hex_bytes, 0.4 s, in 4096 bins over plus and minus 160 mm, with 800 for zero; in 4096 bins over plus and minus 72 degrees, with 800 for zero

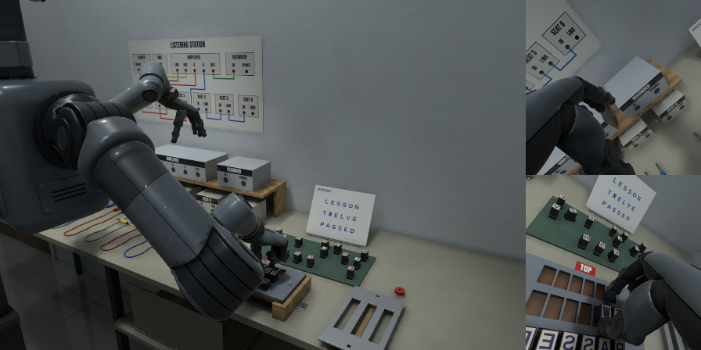R 6 525 844, 1 100 3, 78 -3 63, 12, tips 17 27 124, 25 66 125, 6 44 72, -13 40 64. L -248 261 1218, 0 100 0, -61 0 -79, 96, tips 17 13 122, 29 -106 123, 6 -107 125, -18 -107 121. Base. Camera 607, 0 31 95, 100 1 0

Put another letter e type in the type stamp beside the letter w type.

77F99F72983E7C2828DA37FF7F28008008008008007FF8128017FF80D800800800800800800000800800800800800800800800800800800800800800800
